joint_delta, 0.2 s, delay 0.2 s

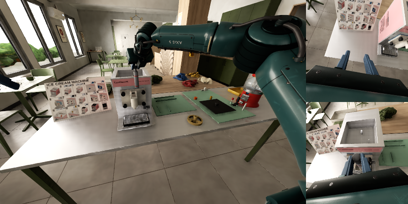R joints 125 15 -113 67 -86 50 42, 680 -41 422, 76 20 -61, 26 -97 0, 22. L joints 147 68 -119 100 -86 76 30, 510 382 412, 64 0 -77, 0 -100 0, 43. Torso joints 377. Base. Camera 117 -16 530, 85 -18 -50, -20 -98 0

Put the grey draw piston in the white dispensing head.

R500502500500500499499478 L500498500500500500501500 B496512512
